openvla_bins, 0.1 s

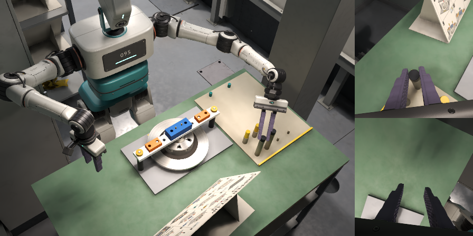R -307 168 1374, -3 61 79, -77 -52 37, 45. L 360 80 1561, -15 97 21, -98 -17 9, 23. Base. Camera 1414, 3 -61 -79

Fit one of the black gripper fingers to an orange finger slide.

128 128 128 128 128 128 90 128 122 120 128 128 128 0 128 128 128
